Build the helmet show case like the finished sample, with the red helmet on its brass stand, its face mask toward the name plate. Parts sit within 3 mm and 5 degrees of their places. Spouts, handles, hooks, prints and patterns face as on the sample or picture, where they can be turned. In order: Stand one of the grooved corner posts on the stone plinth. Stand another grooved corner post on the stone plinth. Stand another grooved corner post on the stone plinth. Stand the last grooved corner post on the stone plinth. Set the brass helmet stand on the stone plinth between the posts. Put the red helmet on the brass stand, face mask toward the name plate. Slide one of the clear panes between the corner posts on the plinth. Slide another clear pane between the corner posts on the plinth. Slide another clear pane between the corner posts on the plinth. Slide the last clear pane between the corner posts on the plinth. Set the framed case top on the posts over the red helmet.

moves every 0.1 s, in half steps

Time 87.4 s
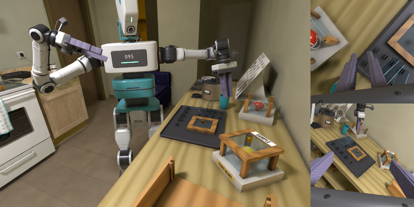C523 R444522434592539502516468407128e348556461 L589585451510596475407500464022e595540539

L396514542520546507500e502498490
L398516541522546506500e507494480
L403516539519542505500e508492477
L415516536517538504500e507492471
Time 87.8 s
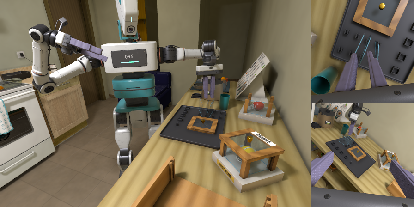C523 R444522434592539502516468407128e348556462 L568588460501599487400501496022e596539536

L438516528514528503500
L464514517509518501500
L483510507
L494504502
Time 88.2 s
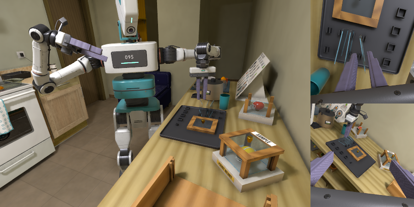C523 R444522434592539502516468407128e348557461 L561591464500600493400501508022e597538532

L498500501501500502500
hold
L501504497
L501520497
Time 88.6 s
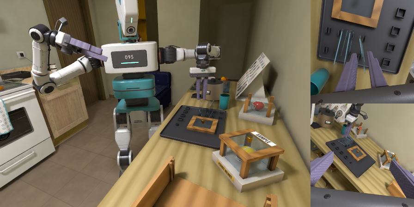C523 R444522434592539502516468407128e348557461 L561591463499600493400500508022e597538532

L500538500
L500540500
L500532500
L500518500500502500500
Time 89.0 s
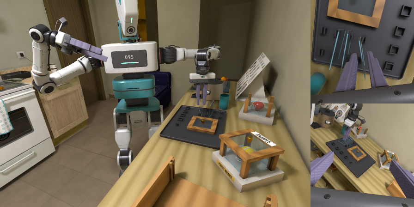C523 R444522434592539502516468407128e348557461 L561599463499600493400500508022e597537534

L500506500
L500500500500500500500
L500500500500500500478
hold
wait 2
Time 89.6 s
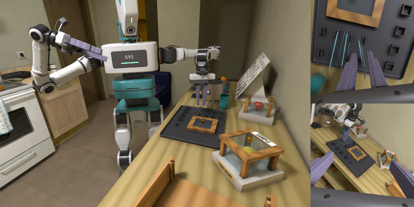C523 R444522434592539502516468407128e348557461 L560600463499600493400500509018e597537534

hold
hold
hold
hold
L500476500
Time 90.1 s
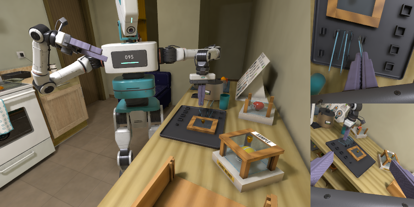C523 R444522434592539502516468407128e348557461 L561599463499600493400500509002e597537534

L500448500
L504424498
L513408499500502500500
L529406496500508500500
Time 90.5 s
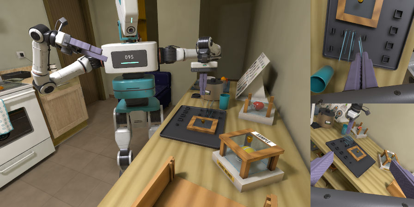C523 R444522434592539502516468407128e348557461 L563581463499600492401500510002e597537531

L548414495502512499500
L570436492502516499500e500504485
L587460489502522499500e500508494
L597482489500524500500e499500507
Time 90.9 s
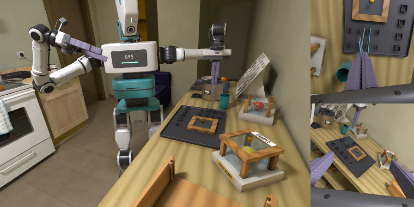C523 R444522434592539502516468407128e348557461 L579569461497600493403499524002e598538529

L602498489499524498500e499486513
L604504489501526497500e500486511
L606504488500526496500e500492496
L606504488498526496500
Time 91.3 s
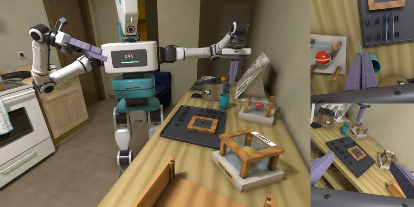C523 R444522434592539502515468407128e348556462 L601569459496600494410499543002e598535530

L604506489499526498500
L597510489499524498500
L585512490500520496500
L558514493500514496500
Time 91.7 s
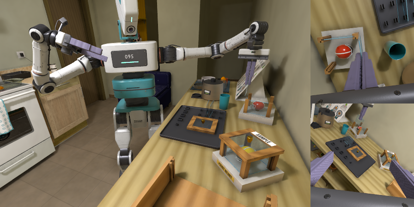C523 R444522434592539502515468407128e348556462 L620571457495600495418499557002e598534525

L531516496
L514512498499502498500
L504506500499502498500
hold
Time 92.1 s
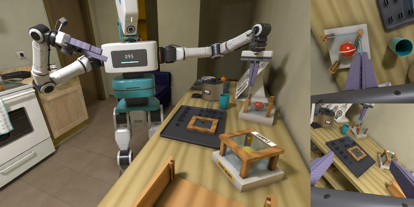C523 R444522434592539502516468407128e348556462 L623573456496600494419500559002e599534524

hold
L500510500
L499518498
L499514498501500502500
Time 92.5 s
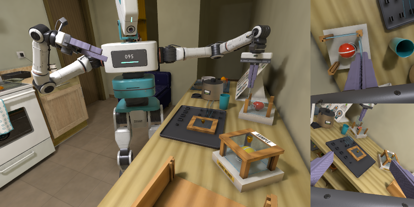C523 R444522434592539502516468407128e348556462 L623575456496600495419500559002e598534525

hold
hold
hold
L502498499498498501500
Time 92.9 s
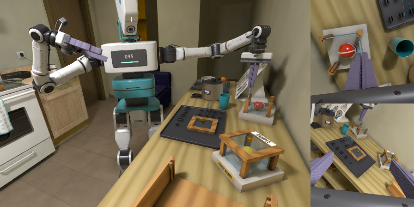C523 R444522434592539502516468407128e348556462 L623575456496600495419500559002e599534524

L503490501
hold
hold
L499498498
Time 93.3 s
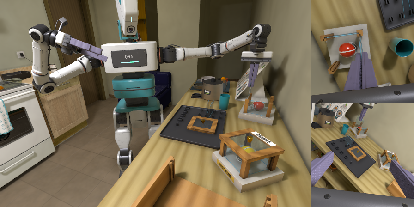C523 R444522434592539502516468407128e348556462 L623573456496600494419500558002e598534525

hold
hold
hold
L500508500
L500516500
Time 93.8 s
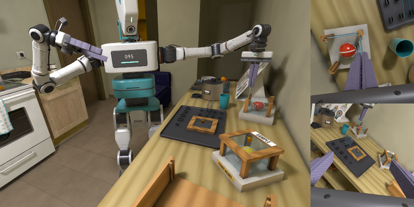C523 R444522434592539502516468407128e348556462 L623574456496600494419500558002e599534525

hold
hold
L500500500
hold
L500504500
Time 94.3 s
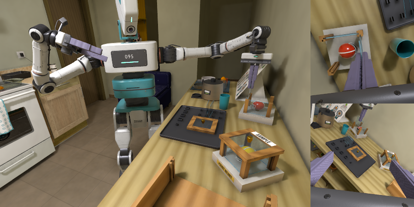C523 R444522434592539502516468407128e348556462 L623575456496600494419500558002e598534525

L500518500
L500536500
L500546500
L500548500
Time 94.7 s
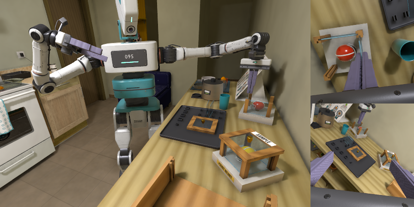C523 R444522434592539502516468407128e348556462 L623584456496600494419500558002e598534527

L500548500
L500544500e499506509
L500534500e500506506
L500524500e500502504
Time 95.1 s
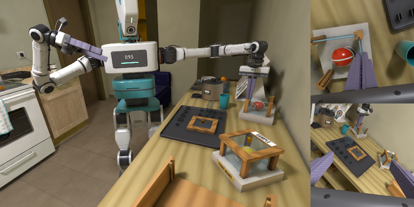C523 R444522434592540502516468407128e348557461 L623592456496600494419500558002e598534529

L500512500e502500504
Le501500502
hold
hold
L500502500500502500511
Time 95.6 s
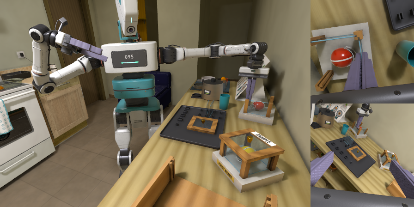C523 R444522434592539502516468407128e348557461 L623593456496600494419500559002e598534529

hold
L500502500500500500500
hold
hold
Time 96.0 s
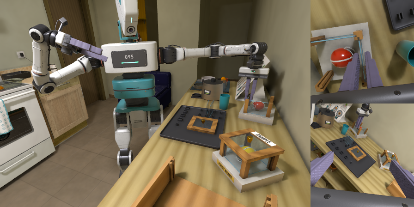C523 R444522434592539502516468407128e348557461 L623593456496600494419500559013e598534529

hold
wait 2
L500478500
L500458500
L497456499
